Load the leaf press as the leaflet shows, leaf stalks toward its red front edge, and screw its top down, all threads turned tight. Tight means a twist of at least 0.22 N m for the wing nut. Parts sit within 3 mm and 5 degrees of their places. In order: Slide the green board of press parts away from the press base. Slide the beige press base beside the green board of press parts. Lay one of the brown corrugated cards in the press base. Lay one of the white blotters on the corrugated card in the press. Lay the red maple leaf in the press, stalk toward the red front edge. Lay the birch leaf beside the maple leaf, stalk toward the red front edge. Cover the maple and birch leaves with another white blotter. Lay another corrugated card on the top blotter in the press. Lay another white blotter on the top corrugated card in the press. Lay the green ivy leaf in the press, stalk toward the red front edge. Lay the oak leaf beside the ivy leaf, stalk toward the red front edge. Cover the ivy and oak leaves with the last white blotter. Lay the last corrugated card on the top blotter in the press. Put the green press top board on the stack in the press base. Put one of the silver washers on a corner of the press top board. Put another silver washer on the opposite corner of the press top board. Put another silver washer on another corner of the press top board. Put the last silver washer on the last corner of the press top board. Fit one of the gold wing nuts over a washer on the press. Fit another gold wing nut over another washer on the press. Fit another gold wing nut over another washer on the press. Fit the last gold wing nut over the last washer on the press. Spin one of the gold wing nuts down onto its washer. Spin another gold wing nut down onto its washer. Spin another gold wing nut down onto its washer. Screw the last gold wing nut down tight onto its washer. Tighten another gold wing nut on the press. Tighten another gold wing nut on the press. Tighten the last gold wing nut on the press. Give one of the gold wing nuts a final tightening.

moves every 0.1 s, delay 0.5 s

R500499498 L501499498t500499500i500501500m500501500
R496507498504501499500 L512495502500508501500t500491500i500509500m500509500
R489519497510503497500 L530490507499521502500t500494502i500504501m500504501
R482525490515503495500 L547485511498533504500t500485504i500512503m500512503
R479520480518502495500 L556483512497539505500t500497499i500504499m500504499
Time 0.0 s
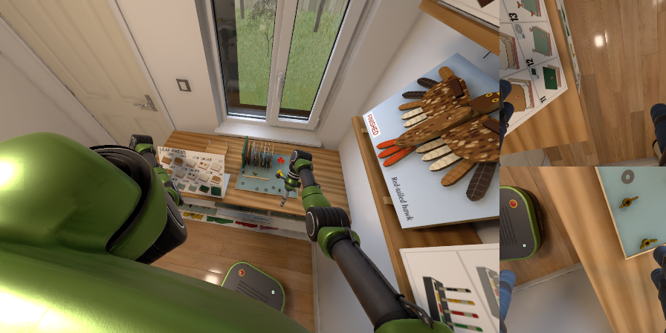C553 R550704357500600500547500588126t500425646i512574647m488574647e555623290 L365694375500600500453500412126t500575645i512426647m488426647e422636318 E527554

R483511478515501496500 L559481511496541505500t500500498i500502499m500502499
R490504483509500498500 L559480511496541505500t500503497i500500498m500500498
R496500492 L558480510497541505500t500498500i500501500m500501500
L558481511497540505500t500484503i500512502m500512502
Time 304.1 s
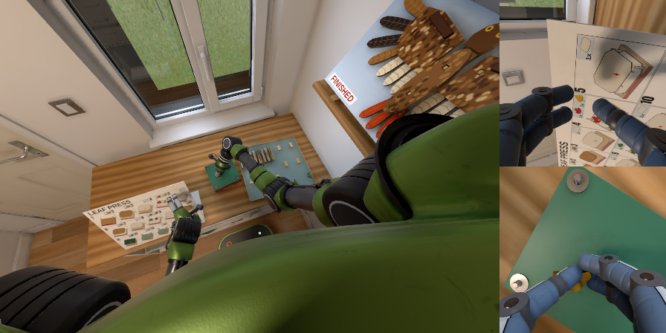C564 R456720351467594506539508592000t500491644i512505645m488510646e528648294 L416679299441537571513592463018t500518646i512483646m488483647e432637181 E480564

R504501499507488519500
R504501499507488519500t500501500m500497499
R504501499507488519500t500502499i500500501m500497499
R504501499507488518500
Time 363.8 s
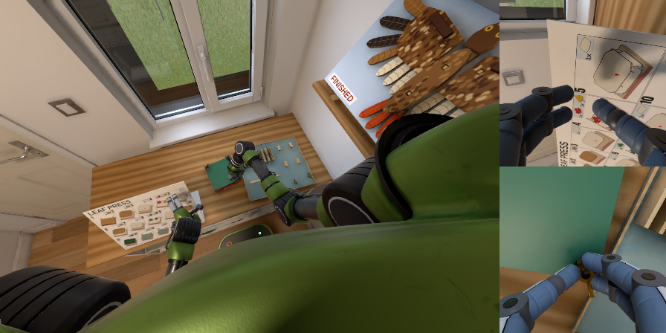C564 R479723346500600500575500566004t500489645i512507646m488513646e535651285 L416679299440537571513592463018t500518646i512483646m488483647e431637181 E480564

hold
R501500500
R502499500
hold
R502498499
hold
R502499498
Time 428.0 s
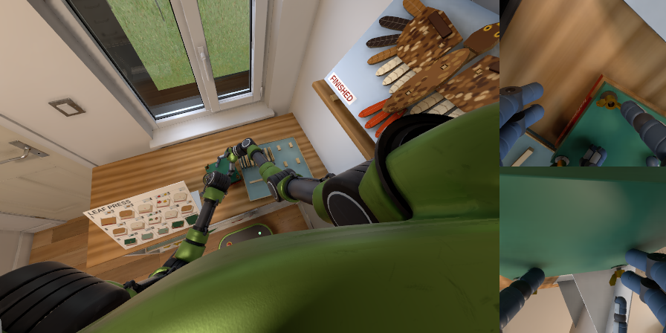C564 R457724355446564445565491425074t500455645i512548646m488544647e529645304 L454713323502600498422503562073t500545646i512455646m488455647e440653231 E480564

L500516500
L500510501
L500504509
L501502517
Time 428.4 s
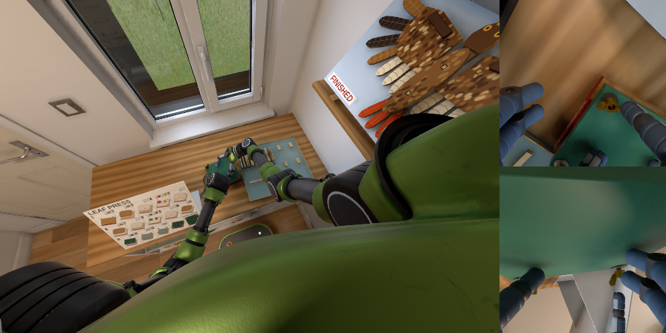C564 R457724355446564445565491425074t500455645i512548646m488544647e529645304 L454717323503600498422503562073t500545646i512455646m488455647e440653231 E480564

L507501520
L515500516
L523500508t500501499
L525500499
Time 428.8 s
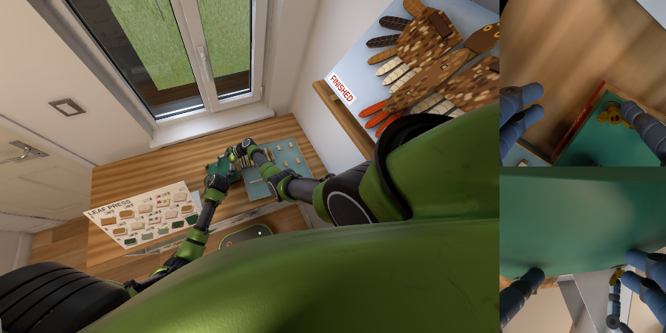C564 R457724355446564445565491425074t500455645i512548646m488544647e529645304 L454721323503600497422504562073t500545646i512455646m488455647e441653232 E480564

L521500488
L514500480
L503500476500500500500t500496500
L493501476
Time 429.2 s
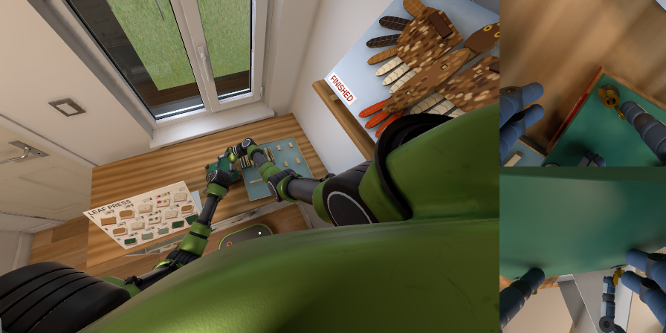C564 R457724355446564445565491425074t500455645i512548646m488544647e529645304 L458721328503600497421504562075t500548646i512455646m488455647e443653238 E480564

L483501482t500495501
L477501489t500496501
L475501501
L476501510t500501500
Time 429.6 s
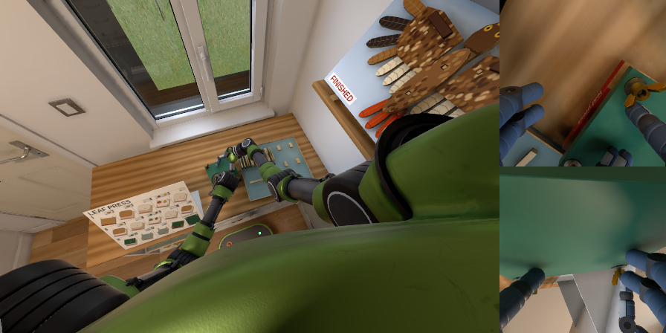C564 R457724355446564445565491425074t500455645i512548646m488544647e529645304 L463721323503600498422504562076t500549645i512455646m488455647e442653235 E480564

L484501520t500503500
L494501524t500505500
R502512495 L506501524t500506500
L516500520t500506500
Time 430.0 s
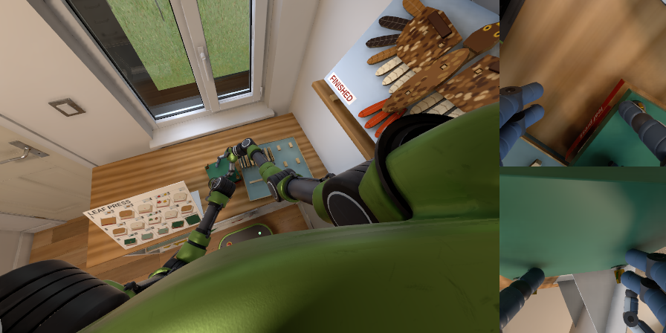C564 R456724355446564445565491425074t500454645i512548646m488544647e529645305 L457721320503600498422504562069t500542646i512455646m488455647e440653230 E480564

L522500511
L525500501
L522500490
L516500482
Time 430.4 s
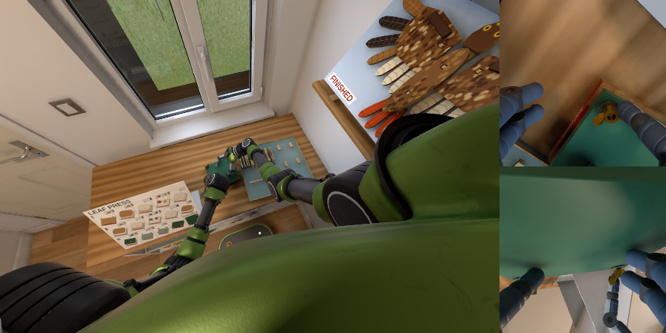C564 R457724355446564445565491425074t500455645i512548646m488544647e529645305 L454721327503600497421504562073t500545646i512455646m488455647e441653235 E480564

L505501477t500496500
L495501476
L484501480t500494500
L477501486t500495500
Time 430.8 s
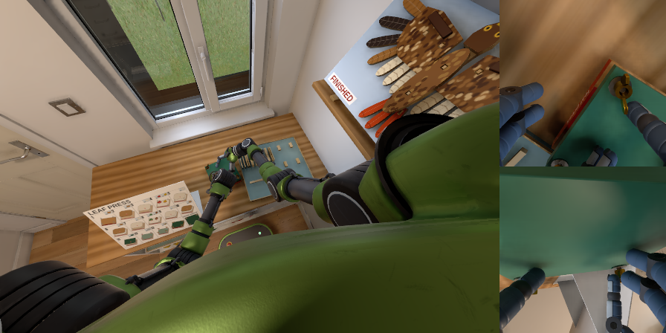C564 R457724355446564445565491425074t500455645i512548646m488544647e529644305 L461721328503600498421504562078t500550646i512455646m488455647e443653238 E480564

L474501498
L476501508
L483501519
L492501524t500503500
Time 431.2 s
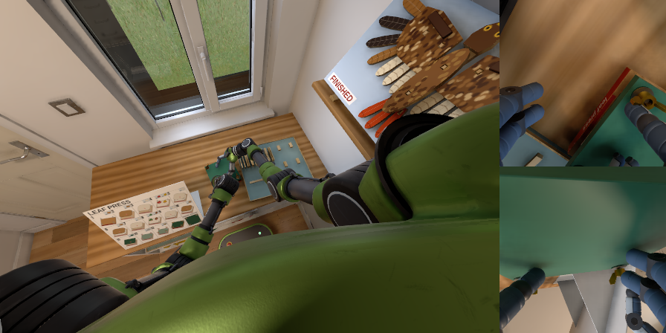C564 R456724355446563445565491425074t500455645i512548646m488544647e529644305 L460721320503600498422504562073t500545646i512455646m488455647e440653232 E480564

L504501525t500505500
L514500522
L521500513t500505499
L525500503
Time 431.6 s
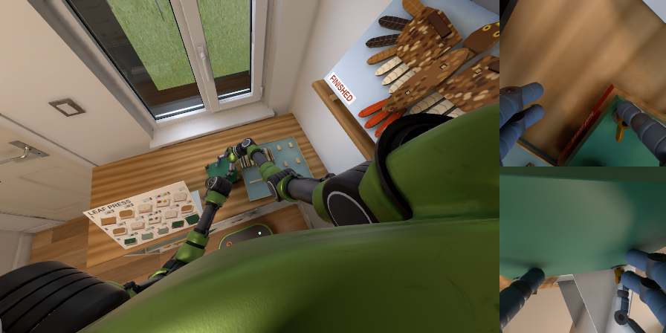C564 R457724356446564445565491425074t500455645i512548646m488544647e529644305 L453722323503600498422504562069t500542645i512455646m488455647e440653231 E480564

L523500492
L517500483
L507501477t500497501
L497501476t500495501
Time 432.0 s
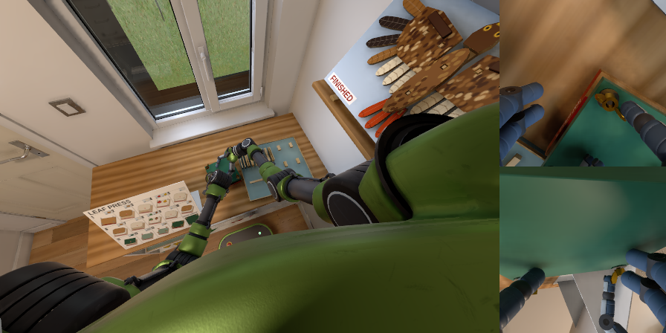C564 R457724355446564445565491425074t500455645i512548646m488544647e529644305 L457722328503600497421504562075t500547645i512455646m488455647e443653238 E480564

L487501479t500494501
L478502483t500494501
L474501495
R502512494 L475501506t500499500
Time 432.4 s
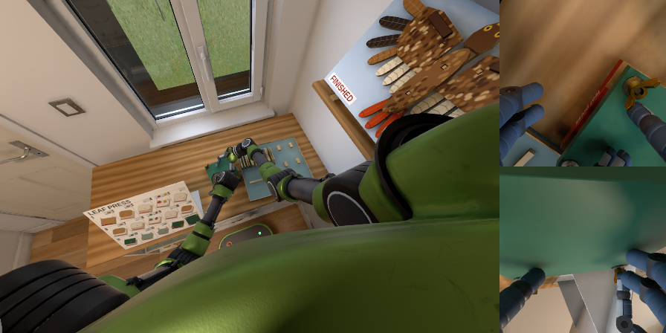C564 R456724355446564445565491425074t500455645i512548646m488544647e529644304 L463722325503600498422504562079t500551644i512455646m488455647e442653236 E480564

L481501517t500501500
L490501524t500503500
L502501525t500505500
L512500523
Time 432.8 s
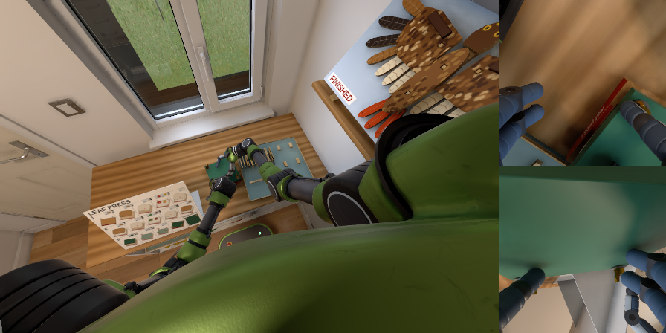C564 R456724355446564445565491425074t500455645i512548646m488544647e529644305 L458722319503600498422504562071t500543646i512455646m488455647e439653230 E480564

L520500515t500505500
L524500506t500503500
L523500494
L519501484
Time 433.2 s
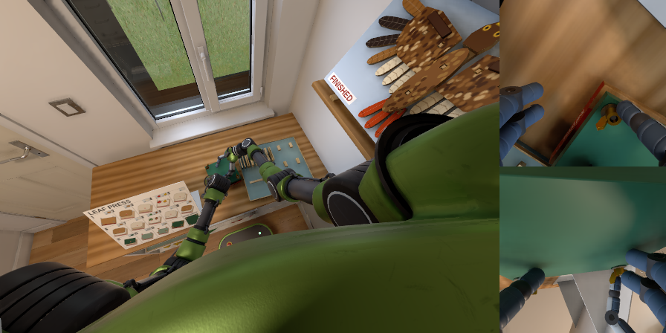C564 R457724356446564445565491425074t500455645i512548646m488544647e529644305 L454722326503600497421504562071t500544646i512455646m488455647e441653234 E480564

L509501477
L499501475t500496500
L488500478t500495500
L479501482t500494500
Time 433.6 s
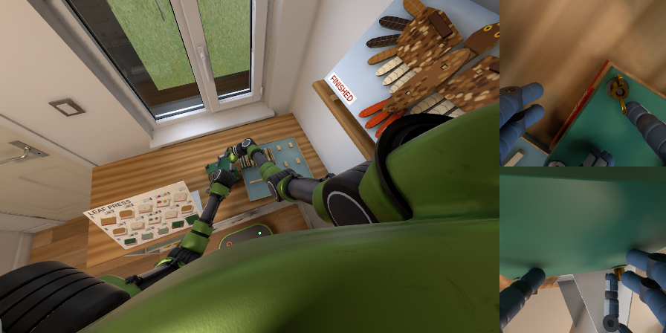C564 R457724355446564445565491425074t500455645i512549646m488544647e529644304 L461722327503600498421504562078t500550646i512455646m488455647e443653239 E480564

L474501494
L474501505
L481501515
L490501521t500503500
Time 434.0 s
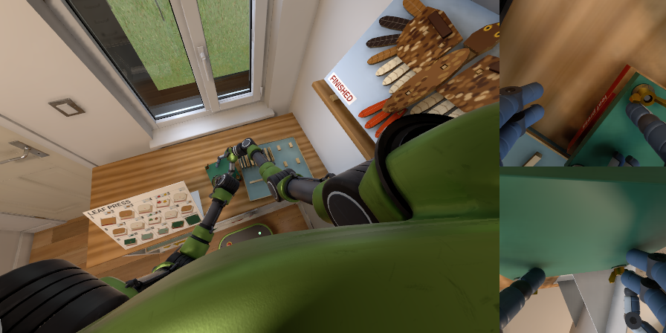C564 R456724355446563445565491425074t500455645i512549646m488544647e529644304 L462722321503600498422504563076t500548646i512455646m488455647e440653233 E480564

L497501518t500504500
Lt500505500
Lt500505500
Lt500505500
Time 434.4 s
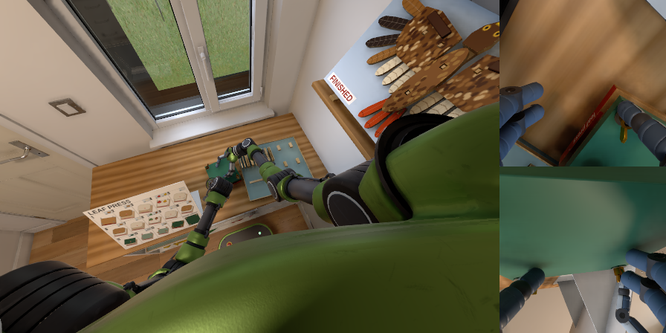C564 R457724356446564445565491425074t500455645i512548646m488544647e529644305 L454722321503600498422504562070t500542645i512455646m488455647e440653231 E480564

hold
Lt500504499
R502508494 L501495501
R502502494t500498501i500497501m500501500 L500488500
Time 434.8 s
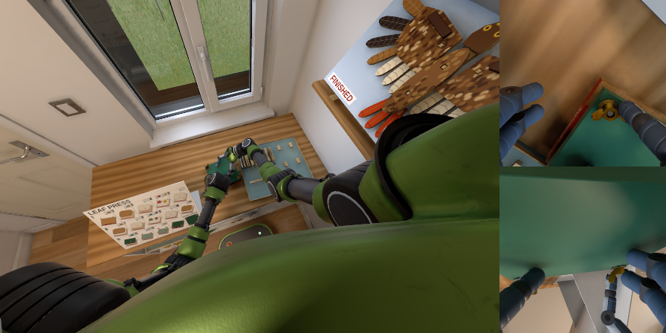C564 R457724355446564445565491425074t500455645i512548646m488544647e529644305 L453722325503600497421504562072t500544646i512455646m488455647e441653234 E480564

R503491495501498498500t500497501i500499501m500502500 L499477502503500498500
R504475497502497497500m500503500 L499468507508499495500
R512462500506495494500i500501500 L500467517515497490500t500498501
R525455503513491488500 L501474531522494484500
R535464497520489482500 L500487542527493479500t500497501
R538477486525490477500 L499499548529493476500
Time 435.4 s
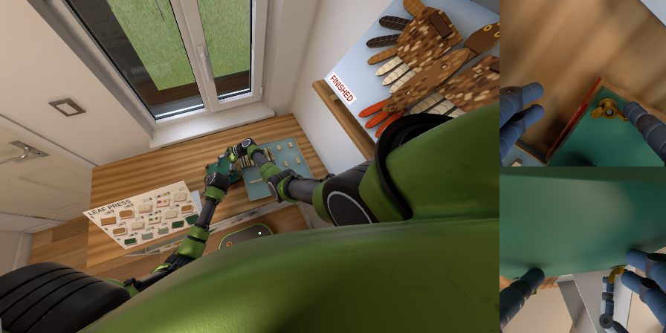C564 R457724354447564445566491425076t500453645i512546647m488545647e530645302 L453719325504600498421504562077t500549645i512455646m488455647e441653233 E480564

R538491474528492476500 L497512543527494477500
R537498465529493477500 L496524531523495481500
R537504461530493477500 L496531517516497487500
R536511458530492477500 L498532506
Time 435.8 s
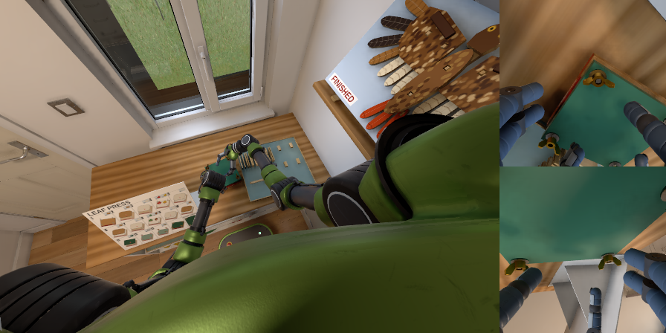C564 R464711354459576450571492430078t500452646i512547647m488547647e534649293 L454710334519596519419504558075t500547646i512455646m488455647e440653228 E480564

R530512464525492481500 L500528501504500497500
R519509477 L501523500
R509504491507497495500 L500517500
L500514500
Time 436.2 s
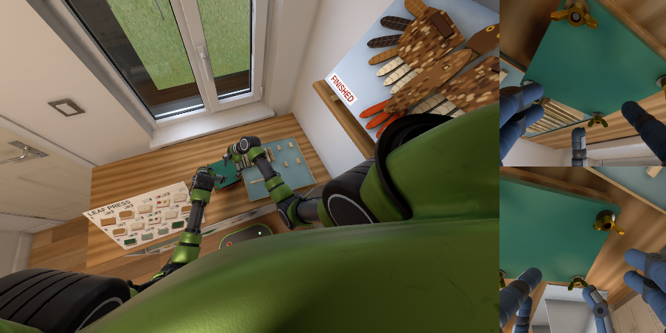C564 R477710345486596476575494434078t500452646i512547647m488547647e543653272 L454716347538581545417508555074t500546646i512455646m488455647e441653227 E480564

R500501500 L499512499
Lt500502500
hold
Lt500503500
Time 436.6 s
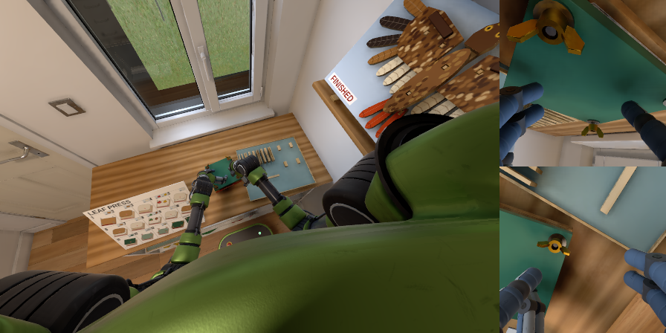C564 R485713338503600498578496438078t500452646i512547647m488547647e551653261 L453723348540578547417509556074t500546646i512455646m488455647e441653230 E480564

hold
Lt500503501i500501501
Lt500503501
hold
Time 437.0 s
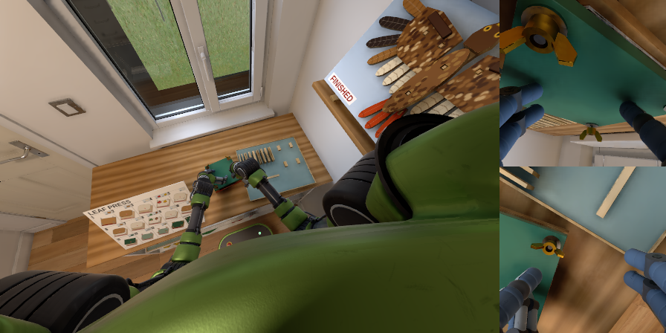C564 R485714338504600499578496438078t500452646i512547647m488547647e551653261 L453724349540578549417507555072t500544645i512454646m488455647e441653230 E480564

Lt500504501
R499501501 Li500501502
hold
hold
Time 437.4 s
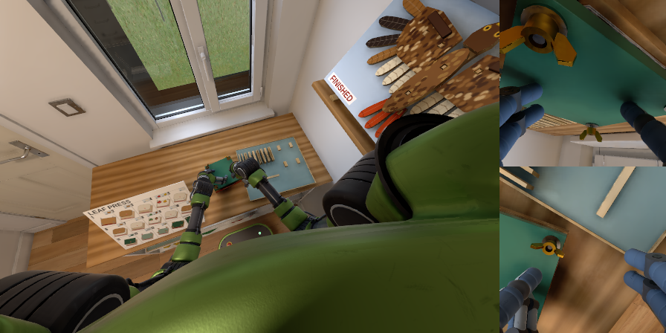C564 R485713338504600498578496438078t500452646i512547647m488547647e551653261 L453724349540578549417507555073t500545645i512455646m488455647e440653230 E480564

Lt500504500
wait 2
L500512497
L500514497t500505501
hold
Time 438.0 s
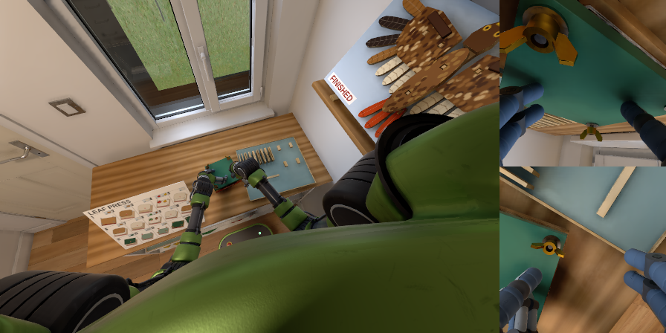C564 R485714338504600498578496438078t500452646i512547647m488547647e551653262 L453724349540578549417508556073t500546645i512455647m488455647e440653230 E480564

hold
Lt500505500i500500501
Li500499500
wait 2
R501506505499501501500 L500515497
R502512508 L500516497t500506500
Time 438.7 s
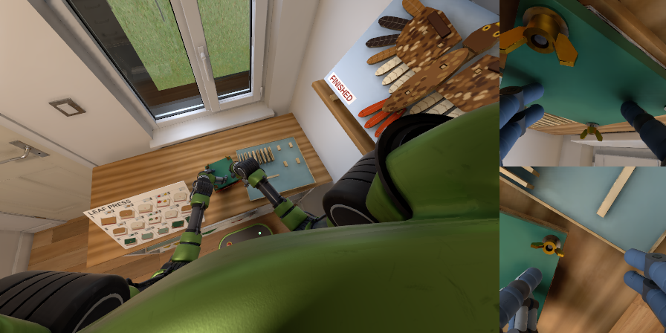C564 R485714338504600499578496438078t500452646i512547647m488547647e551653262 L453724349540577549417508556073t500546646i512456647m488455647e440653231 E480564

R502518508
R500520505499500501500
R500517502
R500511503
R502505509
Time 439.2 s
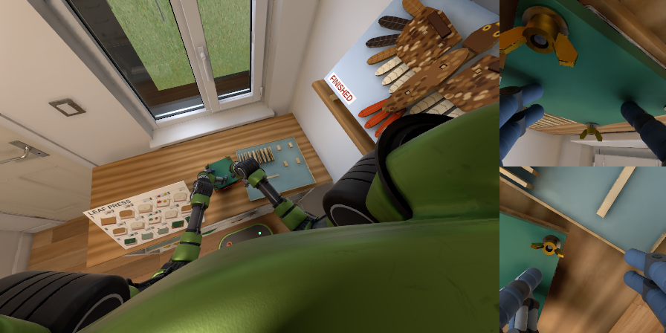C564 R485714338504600498578496438078t500452646i512547647m488547647e550653262 L453724349540577549417507555073t500545645i512455646m488455647e440653231 E480564

R505502517 Li500500502
R512501518
R519501513 Lt500506501
R523501502 Li500499502
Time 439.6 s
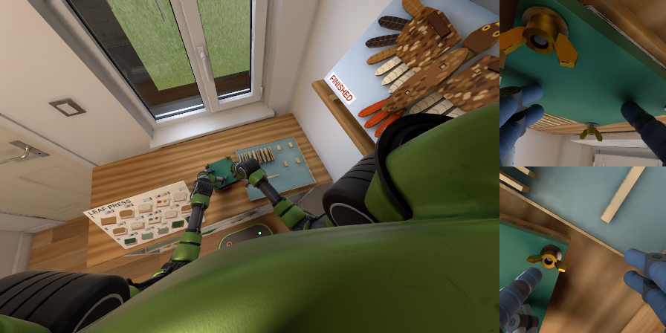C564 R485721340503600497578496438078t500452646i512547647m488547647e549653263 L453724349540577549417507555073t500546645i512455646m488455647e440653231 E480564

R523501492 Lt500507501
R517501483t500502500
R508501478t500503500
R496501478t500504500
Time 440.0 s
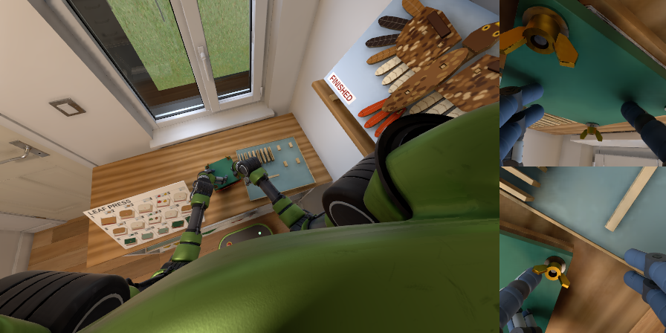C564 R488721344502600497578496438079t500451646i512547647m488547647e548653264 L453724349540577549417508556073t500546645i512455646m488455647e440653231 E480564

R487501481 Lt500507500
R479501489t500504500 Lt500507500
R475501498
R476501509 Li500498501
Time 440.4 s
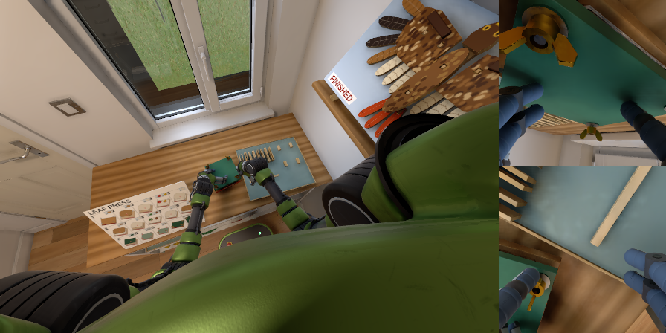C564 R494721341502600497578496438081t500449646i512547647m488547647e551652258 L453724349540577549417508556073t500546646i512455647m488455647e440653231 E480564

R481501518t500498500
R490501524t500496500
R499501527t500494500 Li500497501
R510501524t500493499 L500516498
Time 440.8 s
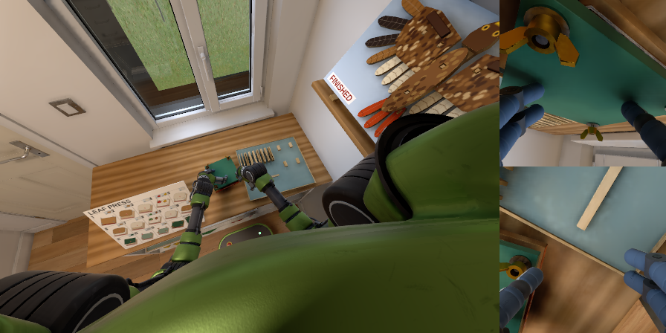C564 R489721335503600497578496437075t500455646i512547647m488547647e553652258 L453724349540577549417508556073t500546646i512456647m488455647e440653231 E480564

R519501519t500494499
R524501508t500496499 Lt500507500
R524501497t500499500
R519501486
